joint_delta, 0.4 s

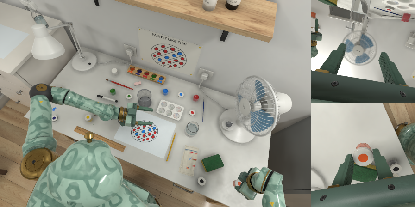R joints 86 98 -65 119 -123 112 92, 391 -474 879, 1 -1 -100, -96 29 -1, 37. L joints 105 48 -115 124 121 18 127, 506 11 892, 38 -91 -18, 92 39 0, 64. Torso joints 180. Base. Camera 204 -147 1700, 42 18 -89, 42 -91 1

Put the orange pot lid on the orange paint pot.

R502408588631479618177490 L335329701346455279588500 B500500500
